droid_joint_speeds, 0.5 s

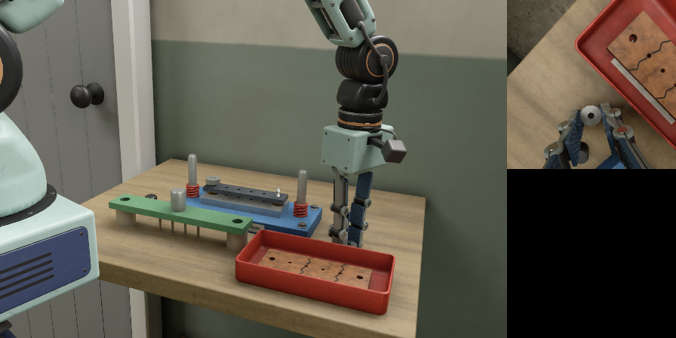R joints 19 39 -7 104 7 37 72, 478 -206 25, 0 0 -100, -98 20 0, 26. Torso joints 382. Base. Camera -134 -499 355, 74 59 -31, 63 -77 3

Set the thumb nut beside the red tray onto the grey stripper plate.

[-0.03, -0.29, 0.01, 0.18, -0.06, 0.10, -0.11, 1.00, 0.000, 0.000, 0.000, 0.000]
